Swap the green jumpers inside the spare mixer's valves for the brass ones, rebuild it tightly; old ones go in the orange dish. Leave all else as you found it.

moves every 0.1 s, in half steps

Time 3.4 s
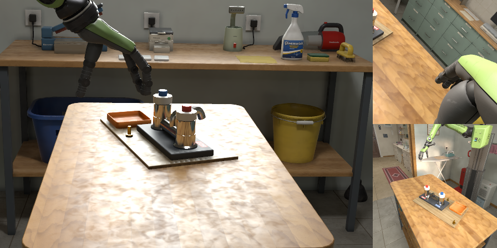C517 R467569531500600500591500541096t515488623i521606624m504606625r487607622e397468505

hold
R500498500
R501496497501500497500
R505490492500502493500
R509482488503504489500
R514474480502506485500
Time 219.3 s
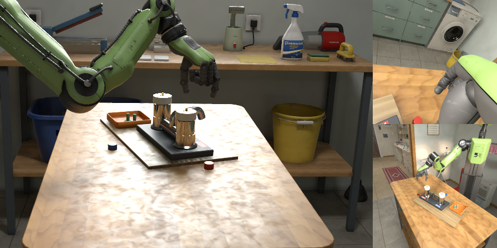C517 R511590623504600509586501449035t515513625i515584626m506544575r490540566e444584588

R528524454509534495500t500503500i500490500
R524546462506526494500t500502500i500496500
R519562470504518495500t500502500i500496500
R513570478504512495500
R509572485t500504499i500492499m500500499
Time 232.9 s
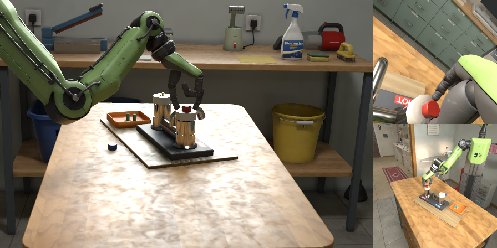C517 R503602635502599485599500512017t516524624i515570625m506543574r490540566e435592592

R496502509457428491500t500505500i500496500r500500501
R496502505474454492500t500504500m500500501r500500501
R497500502493486497500t500504500i500496500
R500500500501502502500t500505500i500496500
R501500502501504502500i500496500
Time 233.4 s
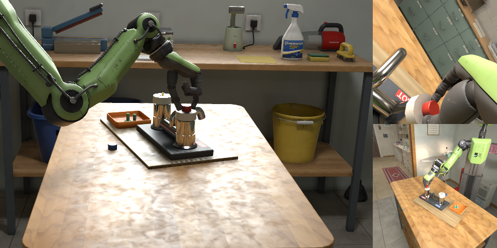C517 R503603635511595472593500537011t516529625i515566625m506543575r490540567e434593592

R500500500504508502500t500505499i501495499m500500499r500500499
R502500499508516502500t501516495i502486496m500500497r500500497
R502498496519532505500t503525490i504477491
R504498495529548506500t503526489i503476490m500500497r500500497
R503498493533556503500t504527490i503474490m500500497r500500497
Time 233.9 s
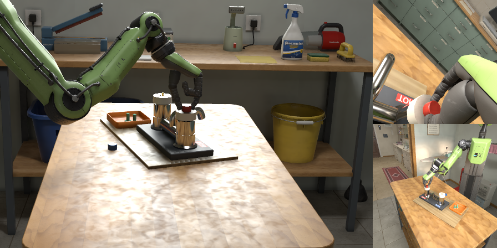C517 R503603635502599486599500511008t514531624i515563625m507543571r490540563e435592592

R502498492533558501500t504520494i502482494m500500497r500500497
R499496491534554498500t505522493i503481494m500500497r500500497
R498498489533552496500t507525491i504479492m500500497r500500497
R496498490533546492500t509528489i504476490m500500497
R495500491531542490500m500500497r500501497
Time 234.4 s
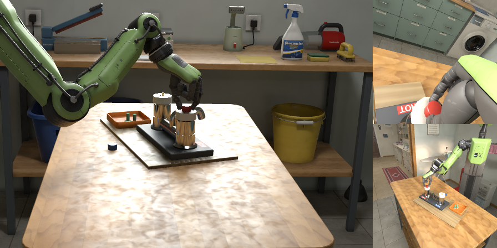C517 R503603635505599515594500467007t511532624i519563625m507544566r490540559e434593589

R495500491532536487500m500500497
R496498493529530487500t511526490i500476490
R497498495518518491500i499476490m500501498r500501499
hold
Rt513526490i498475489m500501499r500502499
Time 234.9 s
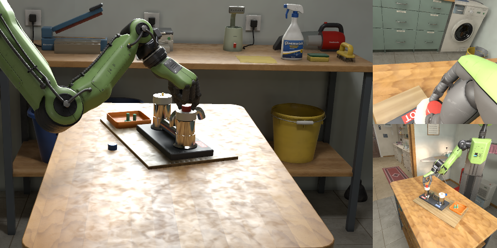C517 R503603635516594529587500451007t513532624i517563625m507545563r490542556e431594583

hold
Rt511527489i502476490
Rt508520493i501481493
R498496497497498502500t501507498i501494498
R496496498493494504500t498500500i501501500
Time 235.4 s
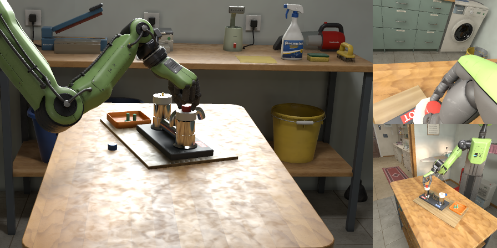C517 R503603635515595528587500451009t515530624i517564625m507545563r490543556e431594583

R499496498490490506500t498498500i501502500
R500496500485486507500t499497499i501503500
R502498503476474510500t499497499i501503500
R503498505466462514500t500494500i499505500m500499505r500498504
R504498510461450512500t501495500i498503500m500499506r500499505
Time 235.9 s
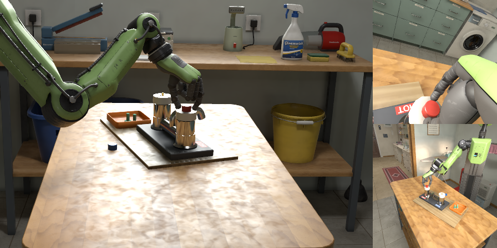C517 R503602634503599510596500472017t514525624i517570625m507544565r490542558e434593588

R502500511460440508500t501504501i497498500m500499511r500497510
R498500508457432503500t501505500
R497500507458430500500i499496500r500499505
R498500504474456500500t500505500i500495500
R499500503493486500500t500504500i500495500
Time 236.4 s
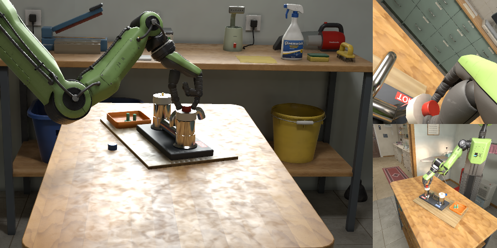C517 R503602635504598480598501521011t515529625i515566626m507543574r490540566e435592592

R501500502502502499500t500499500i500499500
Rt501508497i502491497m500500499r500500499
R499500498504508500500t502517494i503484494m500500497r500500497
R501500497510516501500i502485495
R501498497522536501500t501509498i501492498m500500497r500500497
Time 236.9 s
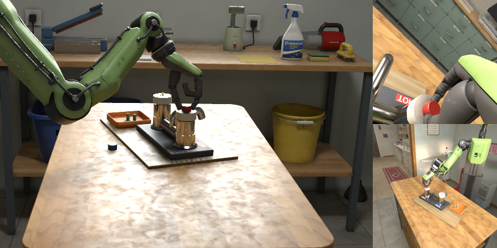C517 R503603635502599485599500512009t515530624i516564625m507543572r490540564e435592592

R501496495533554501500m500500497r500500497
R499498491538562498500m500500497
R498498492538558493500t505510497i501490497m500500497r500500497
R496500493538552489500t507513497i501489497m500500497r500500497
R495500491535544488500t506514496i501486496m500500497
